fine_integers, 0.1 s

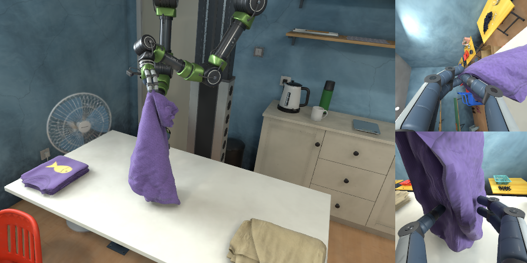R 576 17 185, 94 22 -24, 23 -97 0, 58, tips 0 -38 146, 12 37 147, -12 37 147. L 605 38 471, 70 66 -28, -20 -19 -96, 0, tips 0 6 145, 12 -3 148, -12 -4 146. Base. Camera 1487 611 798, -83 -36 -42, -42 90 7
57609,1699,18514,-23518,-2764,-18387,5844,0,-3830,14590,1151,3730,14683,-1151,3719,14684,60462,3802,47094,-17315,7540,-5669,0,0,552,14520,1151,-306,14785,-1152,-356,14577,0,0,0

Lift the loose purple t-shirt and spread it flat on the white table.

56933,1576,18900,-23511,-2767,-18395,5884,0,-3840,14536,1152,3815,14672,-1152,3810,14680,60445,3800,47111,-17312,7532,-5666,0,0,-2131,12885,1151,2007,13437,-1151,1594,13525,-2,-2,-1
